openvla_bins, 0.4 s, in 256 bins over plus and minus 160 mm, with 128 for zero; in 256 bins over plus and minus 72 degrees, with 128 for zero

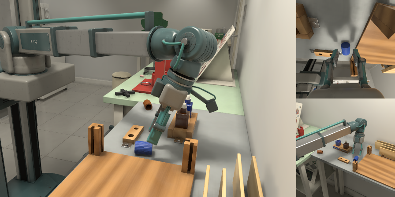R 15 83 639, -38 86 33, -8 33 -94, 42. Camera 345, 4 -94 -33

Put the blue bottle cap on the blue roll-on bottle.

120 147 135 127 129 128 112
